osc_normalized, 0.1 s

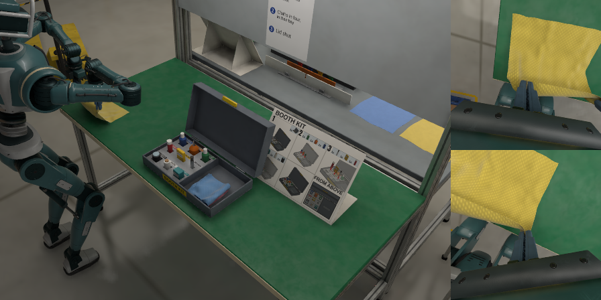R 301 -95 910, -7 1 -100, 68 -73 -6, 2. L 297 84 919, -6 1 -100, 7 -100 -1, 2. Base. Camera -415 -1730 2094, 52 56 -65, 74 -68 1

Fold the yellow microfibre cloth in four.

[0.045, 0.008, -0.001, -0.005, 0.030, 0.013, 0.94, 0.039, 0.011, -0.010, -0.001, 0.025, 0.013, 0.93, 0.000, 0.000, 0.000]
